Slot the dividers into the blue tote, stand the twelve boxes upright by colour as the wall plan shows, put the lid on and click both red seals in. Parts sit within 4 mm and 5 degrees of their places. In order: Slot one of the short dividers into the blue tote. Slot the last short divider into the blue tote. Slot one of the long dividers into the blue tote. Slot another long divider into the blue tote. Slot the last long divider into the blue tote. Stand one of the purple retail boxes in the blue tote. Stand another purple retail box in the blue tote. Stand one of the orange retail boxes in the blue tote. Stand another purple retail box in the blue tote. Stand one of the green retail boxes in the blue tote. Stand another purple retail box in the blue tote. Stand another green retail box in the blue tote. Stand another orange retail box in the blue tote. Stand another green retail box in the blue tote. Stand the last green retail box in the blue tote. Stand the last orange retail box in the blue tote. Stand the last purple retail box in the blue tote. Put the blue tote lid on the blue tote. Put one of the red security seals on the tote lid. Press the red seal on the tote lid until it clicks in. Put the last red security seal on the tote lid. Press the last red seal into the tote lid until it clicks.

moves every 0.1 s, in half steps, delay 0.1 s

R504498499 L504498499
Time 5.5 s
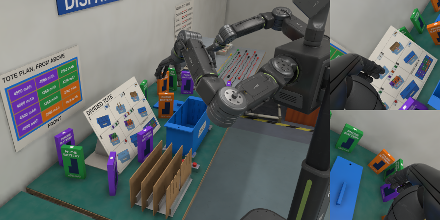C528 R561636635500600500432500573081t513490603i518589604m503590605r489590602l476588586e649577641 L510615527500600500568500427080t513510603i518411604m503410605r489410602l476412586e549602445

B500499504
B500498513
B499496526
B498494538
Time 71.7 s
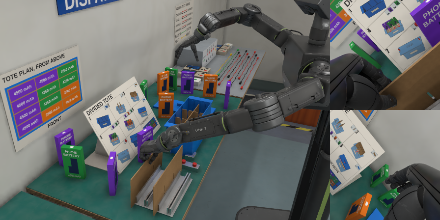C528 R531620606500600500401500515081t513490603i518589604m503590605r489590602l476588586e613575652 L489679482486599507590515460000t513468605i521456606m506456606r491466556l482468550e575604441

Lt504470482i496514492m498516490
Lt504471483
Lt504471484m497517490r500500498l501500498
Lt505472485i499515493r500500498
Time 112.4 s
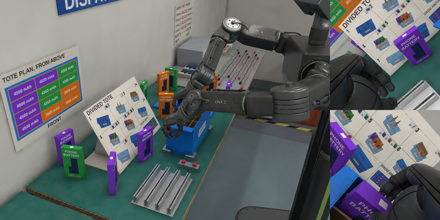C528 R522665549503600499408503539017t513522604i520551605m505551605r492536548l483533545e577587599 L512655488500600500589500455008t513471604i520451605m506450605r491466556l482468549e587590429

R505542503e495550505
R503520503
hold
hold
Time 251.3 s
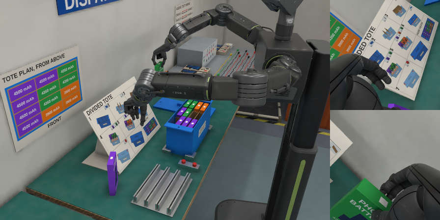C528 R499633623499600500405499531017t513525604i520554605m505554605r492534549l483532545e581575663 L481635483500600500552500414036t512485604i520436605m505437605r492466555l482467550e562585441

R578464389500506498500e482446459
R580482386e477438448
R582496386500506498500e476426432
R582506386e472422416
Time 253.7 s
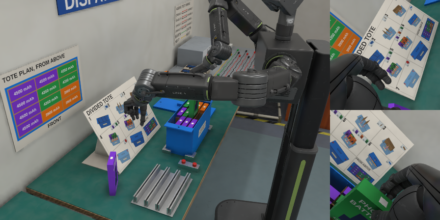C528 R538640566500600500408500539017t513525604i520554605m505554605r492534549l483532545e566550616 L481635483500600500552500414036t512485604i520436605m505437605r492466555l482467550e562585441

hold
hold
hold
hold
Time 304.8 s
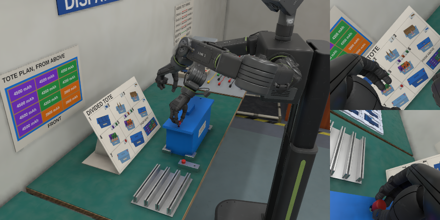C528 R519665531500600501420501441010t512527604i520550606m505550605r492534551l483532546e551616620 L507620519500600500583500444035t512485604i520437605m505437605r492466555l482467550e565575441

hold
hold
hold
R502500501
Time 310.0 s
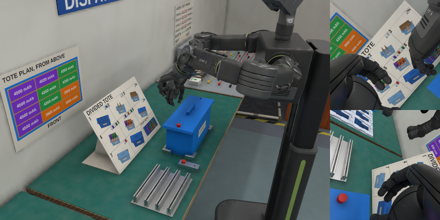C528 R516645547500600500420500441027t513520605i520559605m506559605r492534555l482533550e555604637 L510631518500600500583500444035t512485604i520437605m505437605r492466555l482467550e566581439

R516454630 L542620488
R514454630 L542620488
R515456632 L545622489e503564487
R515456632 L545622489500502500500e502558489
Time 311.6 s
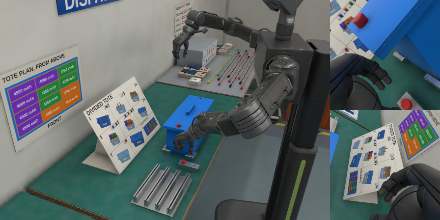C528 R523620618500600500420500440027t513520605i520559605m506559605r492534555l482533550e599596677 L525689514500600500581500442035t512485604i520437605m505437605r492466555l482467550e564607438

hold
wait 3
R501500498
hold
L502500500
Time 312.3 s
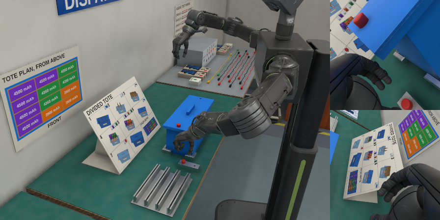C528 R523620618500600500420500441027t513520605i520559605m506559605r492533555l482533550e598596677 L525689514500600500581500442035t512485604i520437605m505437605r492466555l482467550e564607438

hold
hold
L502528500t500495500i499505500m501505500
L504556499
L504572499t500495500i500505500m500505500
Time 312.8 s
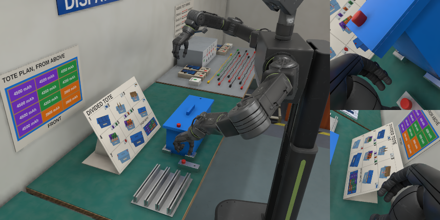C528 R523620618500600500420500441027t513520605i520559605m506559605r492534555l482533550e598596677 L525693513500600500582500442029t513482605i520440605m506440605r492466555l482467550e564609439

L502566500t500496500i500505500m500506500
L502544500t500496500i500505500m500505500
Lt500496500i500506500m500506500
Lt500496500i500506500m500506500
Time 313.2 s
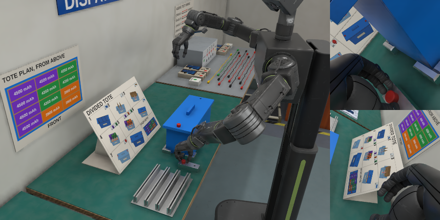C528 R523620618500600500420500441027t513520605i520559605m506559605r492534555l482533550e598596677 L525702513500600500581500442018t513477605i520446606m505447606r492466555l482467550e562614441

Lt500496500i500506500m500506500
Lt500495500i500506500m500501500
Lt500500499
R502498500 Lt500494498i499503498m500505497
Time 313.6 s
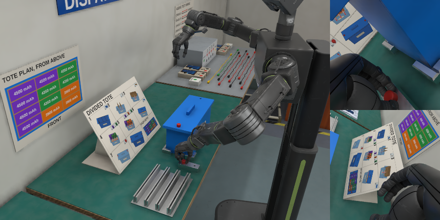C528 R523620618500600500420500441027t513520605i520559605m506559605r492534555l482533550e598596677 L525702514500600500581500442012t513475605i520451606m506449606r492466555l482467550e562614441

Lt501489497i499505498m499508497r500500498l500500498
Lt501488497
Li499505498r500500497
Ll501500498
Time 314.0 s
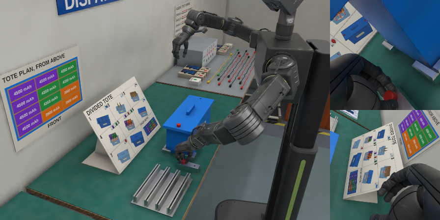C528 R523620618500600500420500441027t513520605i520559605m506559605r492534555l482533550e598596677 L525702513500600500581500442010t513474604i520451606m505450606r492466553l482467548e562614441

Lt501490497r500500498
Lr500500498l501500498
hold
Lr500500498l501501499
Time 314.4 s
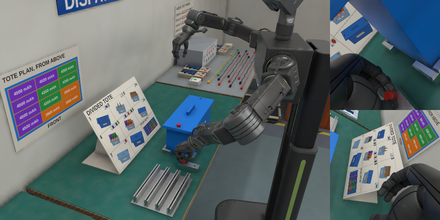C528 R523620618500600500420500441027t513520605i520559605m506559605r492533555l482533550e598596677 L525702513500600500581500442010t513474604i520451605m505450606r492467551l483467546e562614441

hold
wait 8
L502490500
L502480500
L502468500
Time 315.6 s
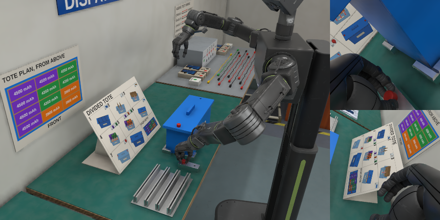C528 R523620618500600500420500441027t513520605i520559605m506559605r492534555l482533550e598596677 L525701513500600500581500442010t513474604i520451605m505450606r492467550l483468545e562613441

L502458500
L502434500
L502408500
L502382500e528442471
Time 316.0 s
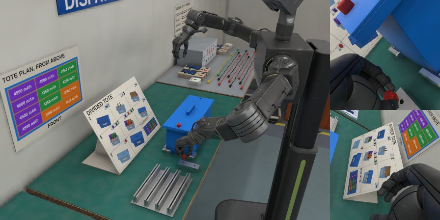C528 R523620618500600500420500441027t513520605i520559605m506559605r492533555l482533550e598596677 L525691513500600500582500442010t513474604i520451605m505450606r492467550l483468545e565609438

L502366500e532440472
L502356501e533442474
L504354507e532450480
L511366530500504498500e505454497
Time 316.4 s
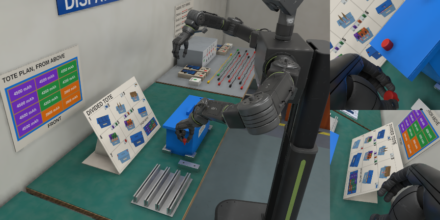C528 R523620618500600500420500441027t513520605i520559605m506559605r492533555l482533550e598596677 L525669514499600500582501442010t513474604i520451605m505451606r492467550l483468545e571600434

L519384561500508498500e469454518
L529420596500510498500e426460551
L535454621500512500500e397466578
L541482636500514500500e382472600
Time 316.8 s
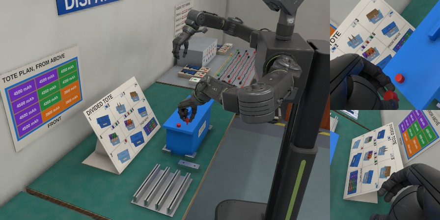C528 R523620618500600500420500441027t513520605i520559605m506559605r492534555l482533550e598596677 L529654526500600500579500439010t513474604i520451605m505451606r492467550l483468545e562593439

L542492642502516500500e383480620
L544498644502516500500e390488633
L544498642502516500500e403494646
L544498642502514500500e417498653
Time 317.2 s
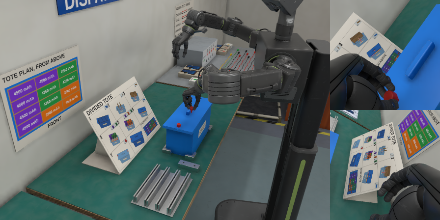C528 R523620618500600500420500441027t513520605i520559605m506559605r492533555l482533550e598596677 L535653549500600499573499432010t513474604i520451605m505451606r492467550l483468545e543590460

L544498642502514500500e432500656
L544500644502514501500e447504657
L544500644502516501500e463506657
L544500642502516501500e476510652
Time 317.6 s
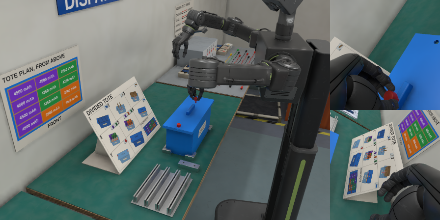C528 R523620618500600500420500441027t513520605i520559605m506559605r492533555l482533550e598596677 L542653573500600499567499426010t513474604i520451605m505451606r492467550l483468545e533590486

L542498640502514500500e490508648
L541500636502514500500
L538508627502512500500
L527526588502510501500
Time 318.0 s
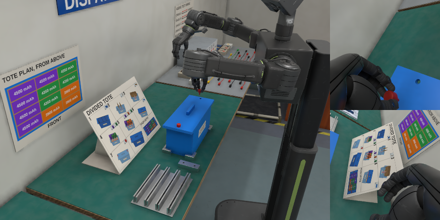C528 R523620618500600500420500441027t513520605i520559605m506559605r492533555l482533550e598596677 L548653596501600499561499421010t513474604i520451605m505451606r492467550l483468545e532591510

L515544548
L505540513
hold
hold
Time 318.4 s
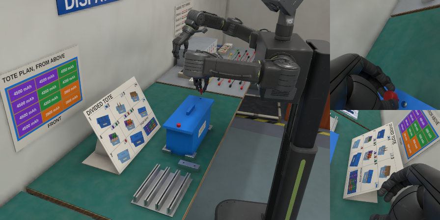C528 R523620618500600500420500441027t513520605i520559605m506559605r492533555l482533550e598596677 L550659602500600500559500419010t513474604i520451605m505451606r492467550l483468545e533596516

L500502498
hold
hold
L501508498
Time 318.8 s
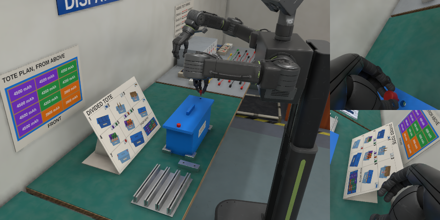C528 R523620618500600500420500441027t513520605i520559605m506559605r492534555l482533550e598596677 L550660602500600500559500419010t513474604i520451605m505451606r492467550l483468545e533597516

L501516496
L501522496e501512504
L501520498e499510504
L501518498e501508504
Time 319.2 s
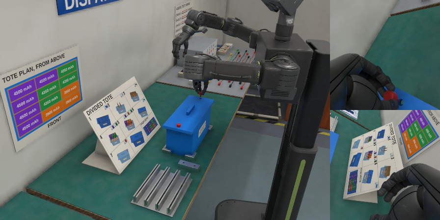C528 R523620618500600500420500441027t513520605i520559605m506559605r492534555l482533550e598596677 L550663602500600500559500420010t513474604i520451605m505451606r492467550l483468545e533598516

L501518498
L501518498
L501516498
hold
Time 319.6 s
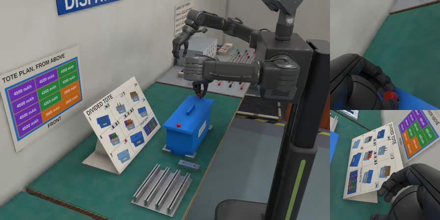C528 R523620618500600500420500441027t513520605i520559605m506559605r492533555l482533550e598596677 L550666602500600500559500420010t513474604i520451605m505451606r492467550l483468545e533600517

L501506498
hold
hold
hold
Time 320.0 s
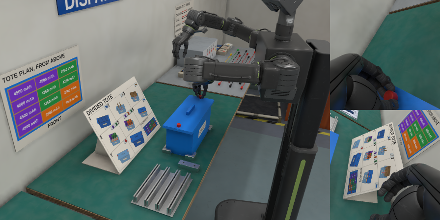C528 R523620618500600500420500441027t513520605i520559605m506559605r492533555l482533550e598596677 L550667602500600500559500420010t513474604i520451605m505451606r492467550l483468545e533601517

Lt500492498i499504499m500505498l500500501
Lt500497499i500501499m500501499l499500500
L501500498t500501500i500499500m500499500l500500499
Lt500501500i500499500m500499500l501500500
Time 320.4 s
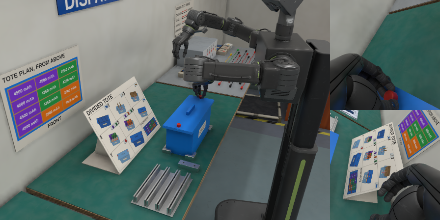C528 R523620618500600500420500441027t513520605i520559605m506559605r492533555l482533550e598596677 L550667602500600500559500420012t514475604i520451605m505450606r492467549l482468545e533601517

Lt500502500i500498500m500498500l501500500
Lt500502500i500498500m500497500
Lt500505500i500493500m500493500r500500501l500500501
Lt499505500i500492500m500493500r500500502
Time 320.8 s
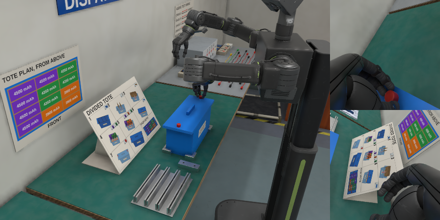C528 R523620618500600500420500441027t513520605i520559605m506559605r492534555l482533550e598596677 L550667602500600500559500420018t513478605i520447605m505446606r492467550l483468545e533601517

Lt499503500r500499504l500499503
Ll500500503
Lr499500503
Lm501500500
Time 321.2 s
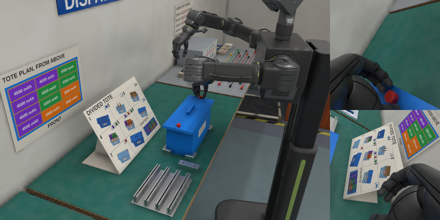C528 R523620618500600500420500441027t513520605i520559605m506559605r492534555l482533550e598596677 L550667602500600500559500420027t513481605i520441605m505441606r492466554l482468549e533601517

L501496498r500500502l500500501
L501486498
L501478498r500500501
L497474505l500499501
L492478510
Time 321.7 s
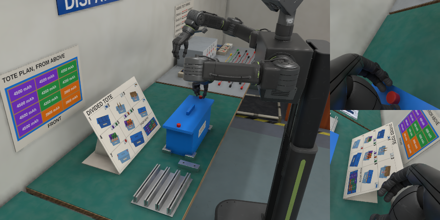C528 R523620618500600500420500441027t513520605i520559605m506559605r492534555l482533550e598596677 L550665602500600500559500420027t513481605i520441605m506441606r492466555l482468550e533599517

L486486518
L484496520
L489506515
L494514508
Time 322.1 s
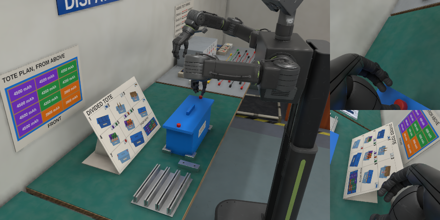C528 R523620618500600500420500441027t513520605i520559605m506559605r492534555l482533550e598596677 L548663605500600500559500420027t513481605i520441605m506441606r492466555l482467550e533599519

L496516501
L498516499
L500516498t500499500
L500520498
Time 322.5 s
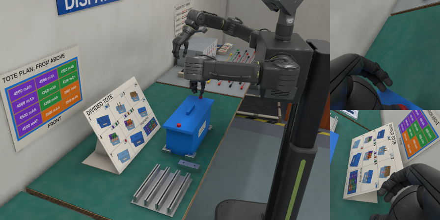C528 R524620618500600500420500441027t513520605i520559605m506559605r492533555l482533550e598596677 L547664606500600500559500419028t513481604i520441605m506441606r492466555l482467550e534600519

L498522500e501508504
L496524501
L496524501t500498500
hold
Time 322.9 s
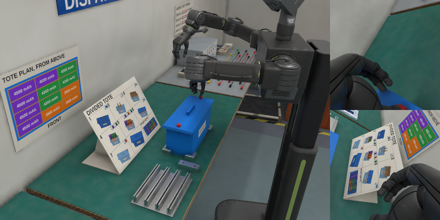C528 R524620618500600500420500441027t513520605i520559605m506559605r492534555l482533550e598596677 L547665606501600499559499419029t512483604i520441605m506441606r492466555l482467550e534599520

hold
L498514499t500496501
L498504499t500495501
L498494499
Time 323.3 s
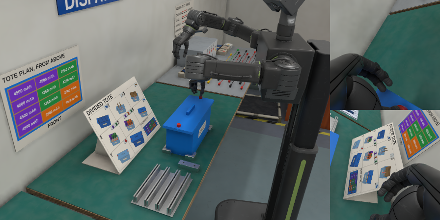C528 R524620618500600500420500441027t513520605i520559605m506559605r492534555l482533550e598596677 L547665606501600499559498419029t512483604i520441605m506441606r492466555l482467550e534599520

L500484498t500494500
L501470498
L503454495t500498499
L508440492t500502500
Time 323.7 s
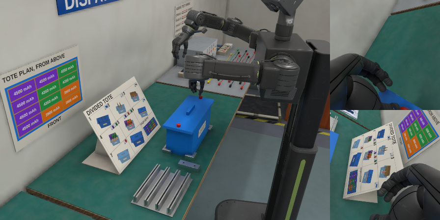C528 R523620618500600500420500441027t513520605i520559605m506559605r492534555l482533550e598596677 L546662607500600500559499420024t513478605i520441605m506441606r492466555l482467550e534597519

L514430489e499456488
L526426481e501448487
L539428474
L544440471
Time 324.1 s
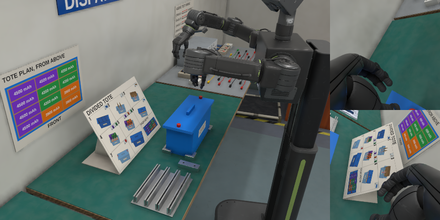C528 R523620618500600500420500441027t513520605i520559605m506559605r492533555l482533550e598596677 L548651605500600500559500420026t513480605i520441605m506441606r492466555l482467550e534590517

L541454472
L528472481
hold
hold
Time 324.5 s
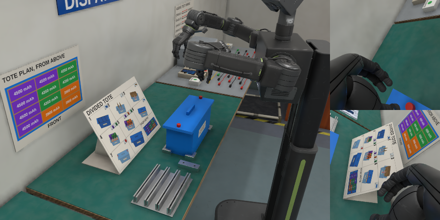C528 R523620618500600500420500441027t513520605i520559605m506559605r492533555l482533550e598596677 L554644601499600500559500420026t513480605i520441605m506441606r492466555l482467550e534586515

hold
hold
hold
hold
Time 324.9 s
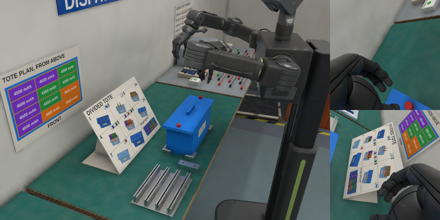C528 R523620618500600500420500441027t513520605i520559605m506559605r492534555l482533550e598596677 L554644601500600500559500420026t513480605i520441605m506441606r492466555l482467550e534586516

hold
L503498495
hold
hold
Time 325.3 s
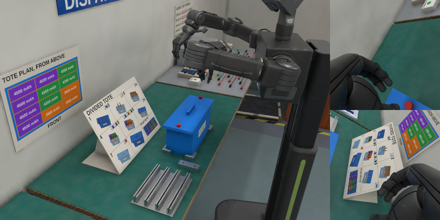C528 R523620618500600500420500441027t513520605i520559605m506559605r492534555l482533550e598596677 L555644601500600500559500420026t513480605i520441605m506441606r492466555l482467550e534586515

hold
